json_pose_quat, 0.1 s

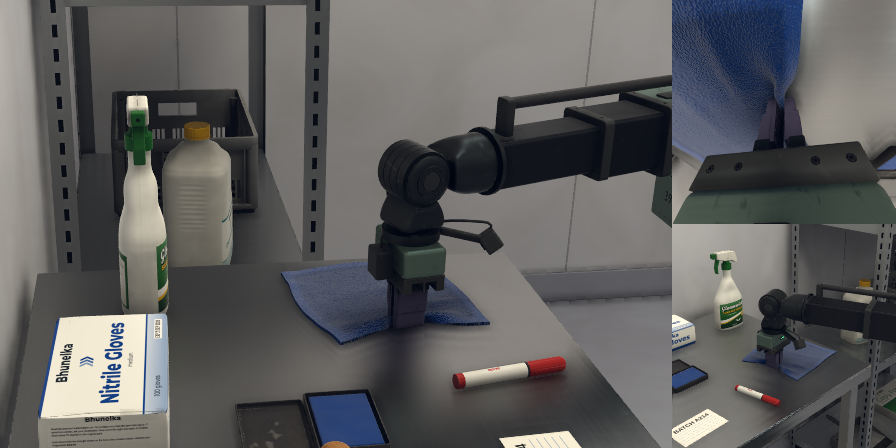R 633 214 915, 0 0 -100, -16 99 0, 7. Camera 956 1414 1519, -18 -91 -37, -98 18 3
{"arm": {"position": [0.633, 0.214, 0.915], "rotation": [0.000, 0.079, -0.997, 0.002], "gripper": 0.007}}

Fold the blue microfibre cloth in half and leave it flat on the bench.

{"arm": {"position": [0.634, 0.212, 0.916], "rotation": [0.005, 0.079, -0.995, -0.062], "gripper": 0.004}}
